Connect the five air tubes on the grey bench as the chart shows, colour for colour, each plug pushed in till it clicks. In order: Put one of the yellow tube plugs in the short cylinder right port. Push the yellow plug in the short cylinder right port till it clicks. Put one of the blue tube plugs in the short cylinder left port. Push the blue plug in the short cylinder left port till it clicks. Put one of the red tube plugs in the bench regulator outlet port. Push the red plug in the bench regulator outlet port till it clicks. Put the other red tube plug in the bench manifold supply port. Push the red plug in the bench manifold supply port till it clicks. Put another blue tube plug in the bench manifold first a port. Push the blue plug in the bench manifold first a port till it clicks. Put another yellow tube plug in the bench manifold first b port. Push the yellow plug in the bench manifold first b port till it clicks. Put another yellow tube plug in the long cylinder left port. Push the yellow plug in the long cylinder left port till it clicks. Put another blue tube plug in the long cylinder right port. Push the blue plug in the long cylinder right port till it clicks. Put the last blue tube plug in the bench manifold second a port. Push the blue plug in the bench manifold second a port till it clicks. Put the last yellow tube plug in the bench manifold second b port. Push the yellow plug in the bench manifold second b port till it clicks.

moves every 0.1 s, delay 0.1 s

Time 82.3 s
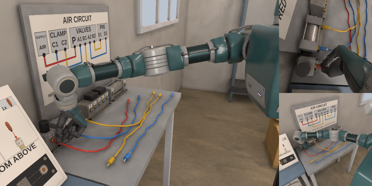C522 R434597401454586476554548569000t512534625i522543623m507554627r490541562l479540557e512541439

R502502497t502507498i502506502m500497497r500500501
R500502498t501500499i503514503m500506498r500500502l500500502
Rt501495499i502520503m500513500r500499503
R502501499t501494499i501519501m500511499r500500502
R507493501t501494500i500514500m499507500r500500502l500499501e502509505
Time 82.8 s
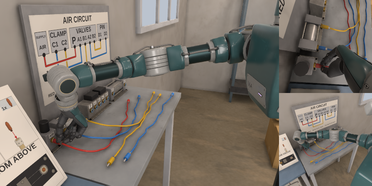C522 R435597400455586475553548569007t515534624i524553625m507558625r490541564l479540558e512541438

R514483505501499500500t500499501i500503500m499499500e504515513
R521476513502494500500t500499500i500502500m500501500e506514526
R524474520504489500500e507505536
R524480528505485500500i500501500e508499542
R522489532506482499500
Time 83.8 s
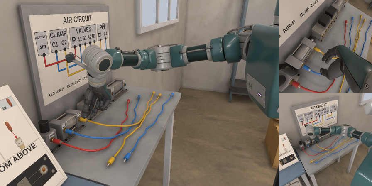C522 R452585423466589470518537591023t515528624i524566625m507566625r490541566l479539559e522546472

R515498527506481499500e518492531
R514498526506481499500e519491530
R514498525506482499500e520493528
R514498525506482499500e521493527
R513498525505482499500
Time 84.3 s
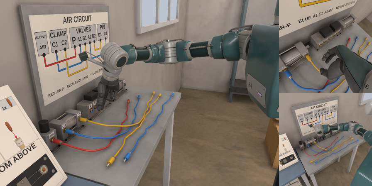C522 R460585438478593471486526595023t515528624i524566625m507566625r490541566l479539559e532542488

R513498524505482499500
R513499524506482500500
R512499525505481500500
R511499526504481500500
R511499526504482501500
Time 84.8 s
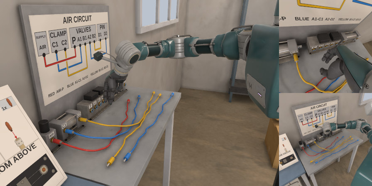C522 R467585453487596475454517587023t515528624i524566625m507566625r490541566l479539559e545539502

R511500526504482501500
R511500526504482500500
R510500526505482500500
R510500526505481501500e530490514
R511501526506482500500
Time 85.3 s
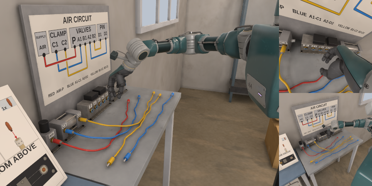C522 R472585468494598479427510568023t515528624i524566625m507566625r490541566l479539559e561536512

R509500522505486500500
R507500516504489500500
R506500514504491500500
R506500514504491500500
R506500514504491499500
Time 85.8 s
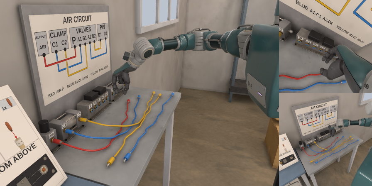C522 R476585480498599487412504548023t515528624i524566625m507566625r490541566l479539559e572533516

R507500515504491499500
R507500515504491500500
R508500516504490500500
R510501523505487499500
R512504531506484499500
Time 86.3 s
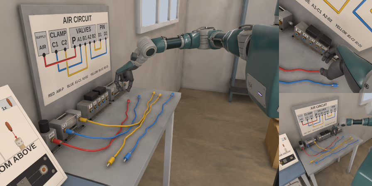C522 R479586489500600495405502532023t515528624i524566625m507566625r490541566l479539559e580531518

R512511530505484500500
R510517524504486500500
R506520513503490500500
R503519504502494500500
R501511499
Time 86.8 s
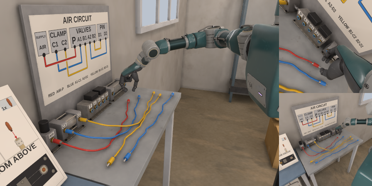C522 R484593503501600504400501507023t515528624i524566625m507566625r490541566l479539559e588530519

R501503498
hold
hold
R498504496500499500500
R495510494
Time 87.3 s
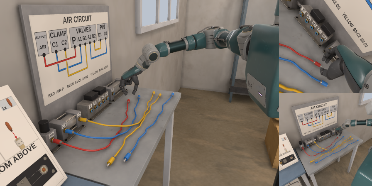C522 R484596503501600504400501505023t515528624i524566625m507566625r490541566l479539559e588531519

R496514494
R498515497
R500514498
R501513498
R501510499
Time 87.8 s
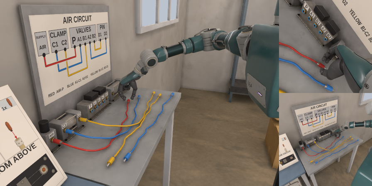C522 R482603501501600504400501504023t515528624i524566625m507566625r490541566l479539559e585533519

R500507499
R501505499
R502504499
R502504499
hold
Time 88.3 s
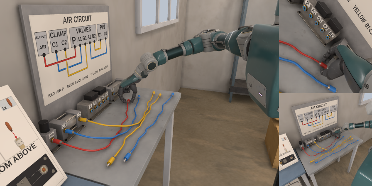C522 R481606501500600504400500504022t515528624i524565625m507566625r490541566l479539559e584534519

hold
R502503499
R502501499t500502500i500499500m500497500
Rt500504500i500497500m500495500
Ri500496500m500495500
Rt500503500m500495500
Rt500503500i500496500m500495500
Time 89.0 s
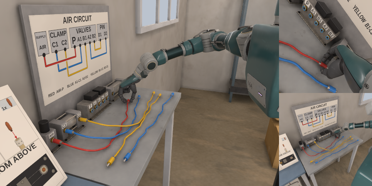C522 R481606501500600504400500504015t515532624i524562625m507561625r490541566l479539559e584534519

Rt500503500i500496500m500495500
Rt500499500i500496500m499500500
Ri500495500
Rt500504499i499499500m500497499
Rt501515496i499496498m500492497r500500498l500501499
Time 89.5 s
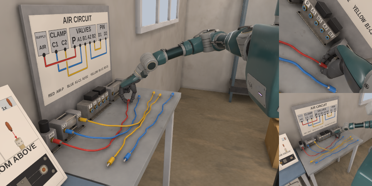C522 R481606501500600504400500504013t515531624i524558626m506559626r490541566l479539559e584534519

Rt502523492i498492496m500488495r500500497l501500497
Rt503525491i498490496m499488494l501500497
Ri498490496r500500497l501501497
Rt502523491r499500497l501500498
R502500499m499488494l500500498
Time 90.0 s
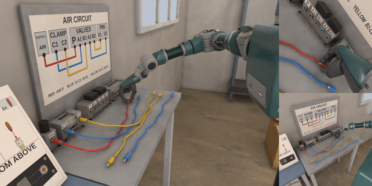C522 R482606501500600504400500504008t515534624i523558625m506557625r491541562l479540556e584534519

R501493498r500500497l500500498
R500485496500499500500
R496479487500493501500r500501497l500501498
R492480479499486502500
R490487474499482502500e491498499
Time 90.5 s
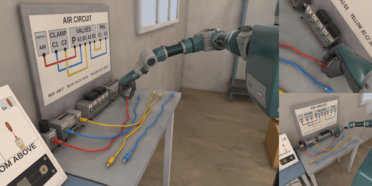C522 R480599497499600504400499493008t515534624i523558625m506557625r490541558l479540552e584533519

R489494473499481503500m499487494r500501498l500501499e488500498
R489497474498480503500e489502498
R491499476498480503500
R491498477498481503500r499501499l500501499
R492499478498481503500
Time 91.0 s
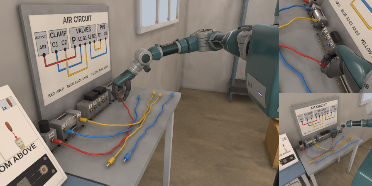C522 R474597485493600501408494462008t515534624i523558625m506557626r490542556l478541551e579534518

R491499478499481503500
R491499478499481503500
R491498478498480502500
R492498478498480502500
R491499477499481503500
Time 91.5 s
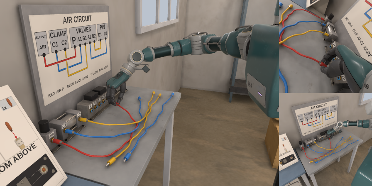C522 R469597474489599495427489432008t515534624i523558625m506557626r489543556l478542551e570538515

R490499477499481503500
R488499476499481503500
R486500476499481503500
R484500476499482503500e470508483
R484500478499485502500
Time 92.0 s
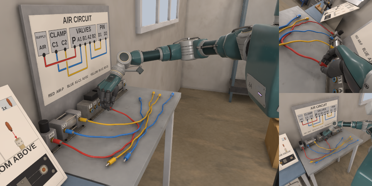C522 R461597460487598488459483410008t515534624i523558625m506557626r489543556l478542551e555544507

R486500482499491501500
R489500487
R495500493
hold
R501499499501500501500
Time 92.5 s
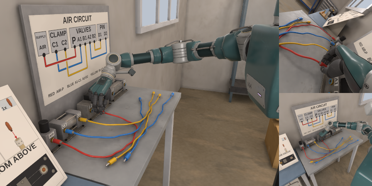C522 R456597454487598486466482408008t515534624i523558625m506557626r489543556l478542551e548545502

hold
R501500499
hold
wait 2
R501499499
hold
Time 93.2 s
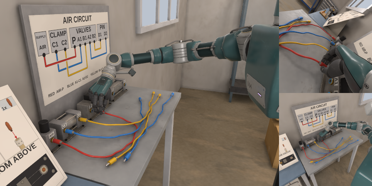C522 R456597454486598487467483407008t515534624i523558625m506557625r489543556l478542551e548545502

hold
hold
hold
hold
hold
hold
hold
hold
Ri499491497m499486493
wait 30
Rt503522491i498492497m498485492
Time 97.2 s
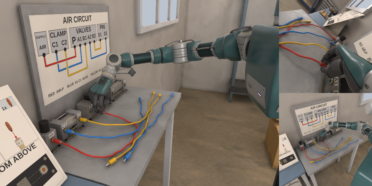C522 R456597454486598487467483407008t515534624i524558625m507557625r489543556l478542551e548545502

hold
hold
Rm499487493
hold
hold
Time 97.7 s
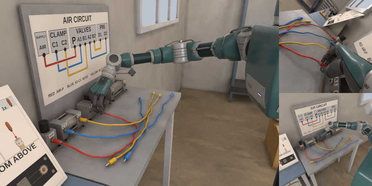C522 R456597454486598487467483407008t516534624i524558625m505556625r489543556l478542551e548545502

hold
Rm501488494
hold
hold
hold
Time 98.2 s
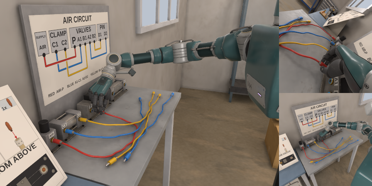C522 R456597454486598487467483407008t517534624i524558625m506556625r489543556l478542551e548545502

hold
Rt500522491
hold
hold
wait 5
R496499500
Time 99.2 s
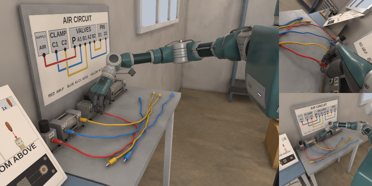C522 R456597454486598487467483407008t516534624i524558625m506556625r489543556l478542551e548545502

R491499501
R492499501
R496499500
R499498500500500500500
hold
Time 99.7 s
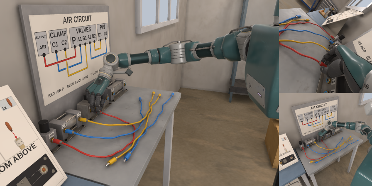C522 R453597455486598486467483407008t516534624i524558625m506557625r489543556l478542551e545546500

R499499499
R498500499
R498499499
R499499500
R499499500
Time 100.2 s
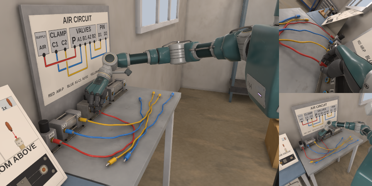C522 R452597455487598486467483407008t516534624i524558625m506556625r489543556l478542551e544546500

hold
hold
R502499499
R505499498t499522492
hold
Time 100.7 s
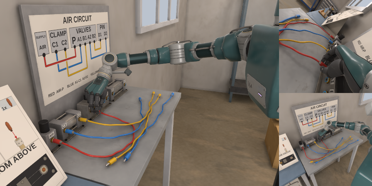C522 R452597455487598486467483407008t516534624i524558625m506556625r489543556l478542551e544546500

hold
hold
hold
hold
hold
hold
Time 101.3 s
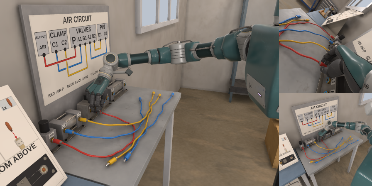C522 R453597455486598486467482407008t515534624i524558625m506557625r489543556l478542551e545546500

hold
hold
hold
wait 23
R501499498500499500500
R500499497
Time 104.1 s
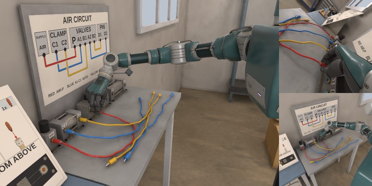C522 R453597455486598486467483407008t515534624i524558625m506557625r489543556l478542551e545546500

R500499498500499500500
R500499499
R499499499
R498499499
hold
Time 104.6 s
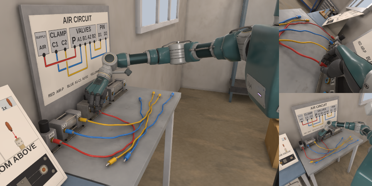C522 R452597455487598486468482407008t515534624i524558625m506557625r489543556l478542551e544546499

R499499500
hold
hold
hold
R499499500
R497498502
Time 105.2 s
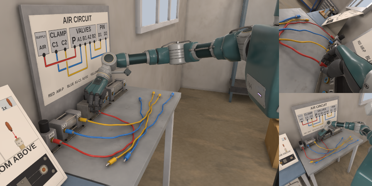C522 R451597455487598486468482407008t515534624i524558625m506556625r489543556l478542551e543546499

R497498502
R497499501t500517494i499494498m499490495
R497499501t500506498i500498499m500496498
Rt500499500i500501500m500501500
Rt499499500i500501500m500501500
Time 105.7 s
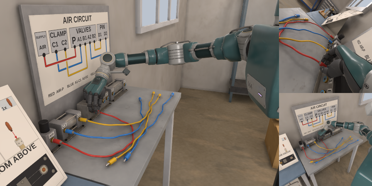C522 R450597456487598486468482407009t516534624i524558625m507557625r489543556l478542551e542546498

Rt499498500i499502500m500502500
Rt499498500i500502500m500502500
Rt499496500i500504500m500506500r500499501l500499501
Rt499497500i500504500r501497503l501498504
Rt499499500r500498506l500499503
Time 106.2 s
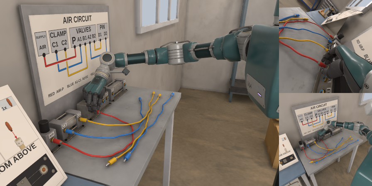C522 R450597456487598486468482407016t516530624i524561625m507561626r490542556l478542551e542546498

Rl501498505
R502500498r500500503l500500503
R506500497502497503500r500500502l500500503
R511500496504494507500r500500502l500500502
R514500496505493508500r500500502e512497510
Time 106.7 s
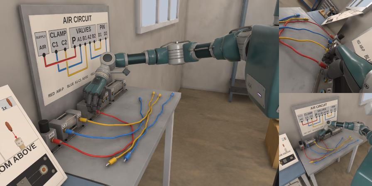C522 R450597456485598487470483406021t515529624i524564625m507565626r490540562l478540557e543546498

R513501496505494508500r500500502
R511502496506493509500r500500502l501500501
R509503496506492510500
R508503497506491510500
R508503497506492509500l500499501
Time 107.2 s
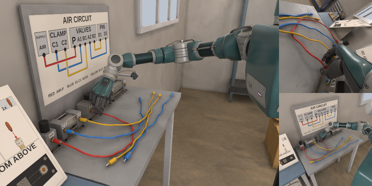C522 R456598455470595494485489402021t515529624i524564625m507565626r490540565l479540559e550545504

R505501498503495505500
R502500498501498502500
hold
hold
R502498500
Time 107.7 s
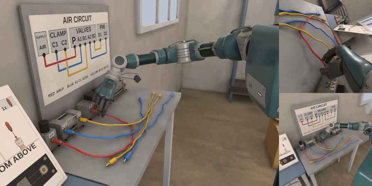C522 R457599454462593496493493400021t515529624i524564625m507565626r490540566l478539560e552546505

R503498500500501500500t500503500i500498500m500496500
R503498500t500505500i500496500m500494500
Rt500505500i500496500m500494500
Rt500505500i500495500m500494500
Rt500505500i500495500m500494500
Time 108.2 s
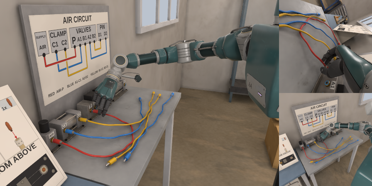C522 R458599455462593496492493401013t515533625i524562625m507559626r490540566l478539560e553546505

Rt500505500i500495500m500494499
Rt500505500i500494500m499500499
Rt500505500i499494500
Rt500507499i499492499
Rt500508499
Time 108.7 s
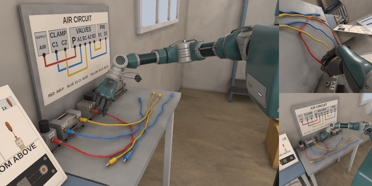C522 R458599454462593496492493401005t515538625i525557627m506557626r490540566l478539560e553546505

Ri499496498
Rt501512496i498491497m500495498l501500499
Rt502520492i496486495m500491496r500500497l501500497
Rt503526488i495482493m500488494
Rr500500497l501500497
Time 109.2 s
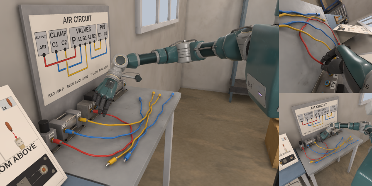C522 R458599455462593496492493401002t515539625i525556627m506556625r490540565l479539559e553546505

Rt502523491i497485495m499492496r500500497l501501497
Rt502517494i498488496m499494498
R498497499t501511496i498491497m499497499r500501498l500501498
R496496499t501512496
R493496500t501514496m499497499r500501500
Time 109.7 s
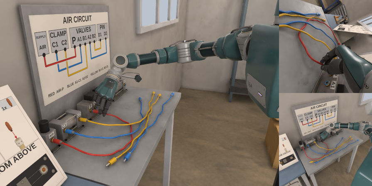C522 R458599455463593496492493401002t515538626i525555627m507555625r490540560l479540554e553546505

R491496501t501515495i497490497m499496498
R491497502t501516494i497489496r500501500
R492498503t500516494m500495498
R493498503t499511497i498490497m500497499l500500501
R494497502r500500501
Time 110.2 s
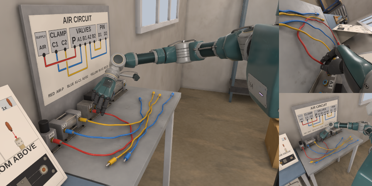C522 R456598455463593496493493401002t517539625i525556627m506556625r490541560l479540554e550546504

hold
Rt498511496l500500501
hold
hold
R501499499
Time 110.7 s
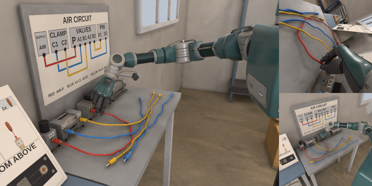C522 R455597455463593496493493401002t518539626i527556627m506556625r490541561l478540555e550546504

R504500498
R505501498r500500501
R506501498
hold
hold
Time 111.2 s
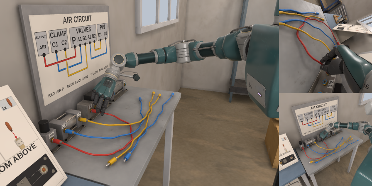C522 R456598455462592496492493401002t517538626i526555627m506555625r490541562l478540556e552546505

R502500498t498507498i498496498m500501500r500500501l501500501
R501500499t498498499i499506500m500506501r500500502l500500502
Rt498491499i499508498m500510501
R502498498t498490499i498509499m500509501r500500502l500500502
R506490498i498507498m500505500
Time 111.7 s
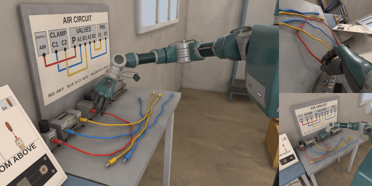C522 R456598455462593496492493401009t516536625i525560627m506560625r490541564l478540557e552546505

R511481500500501500500t500499500i499501500m500499500r500500502
R518475506500506499500t500499500i500501500m500501500r500499501l500499501e518485514
R524474513499511498500i501500500e527482518
R525480520499516498500
R523488525498518498500
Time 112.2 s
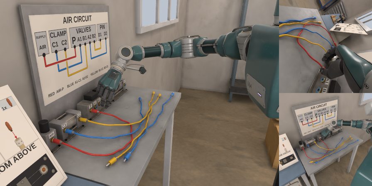C522 R463588458463593499484493402021t515529624i523565625m506565626r490540566l478539559e560540510

R520494526498518498500
R519497525498519497500
R518498524499519497500
R517498523499519498500
R516498523499519498500
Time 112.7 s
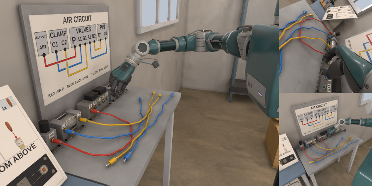C522 R474585473469595508451491413022t515529624i524566625m506566626r490540566l478539559e577534517

R516498523498519497500
R516499523498519497500
R516500522499518498500
R516500522499518498500
R517500523499519497500
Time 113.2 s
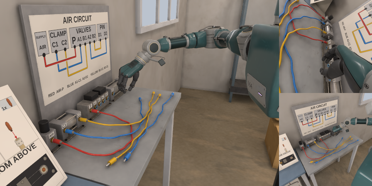C522 R482585486477596514424491435022t515529624i524566625m506566626r490540566l478539559e589530520

R517500524499519497500
R517501525499519498500
R518502527498519498500
R519505527498518498500
R517511525499517498500
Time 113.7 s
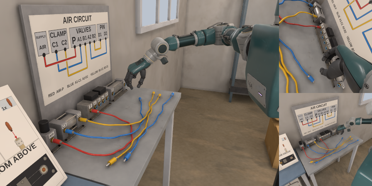C522 R491586500487598516406494466022t515529624i524566625m506566626r490540566l478539559e600526520

R514518520500515498500
R508521511500510498500
R503518503500505499500
R501511499500502500500
hold
